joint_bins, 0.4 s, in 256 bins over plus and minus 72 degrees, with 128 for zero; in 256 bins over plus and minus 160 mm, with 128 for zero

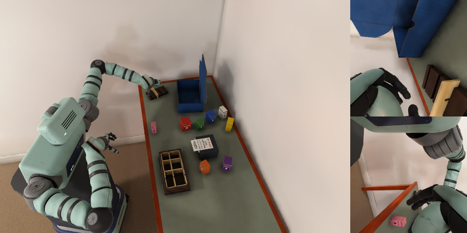R joints 110 42 -56 135 101 -70 15, 320 82 987, 45 25 -86, -49 87 0, 70, tips 13 -1 105, 18 81 106, 3 81 105. L joints 115 124 -117 108 70 -85 73, 381 675 870, -37 45 -81, -77 -64 0, 6, tips 15 -26 90, 15 -53 91, 6 -37 62. Torso joints 126. Base. Camera 722 -526 1956, -10 65 -75, 99 15 0

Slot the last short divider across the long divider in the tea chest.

128 128 128 128 128 128 128 220 128 128 128 128 128 128 128 128 128 123 122 121 121 122 140 131 19 128 128 128 128 128 128 128 128 128 128 128 128 128
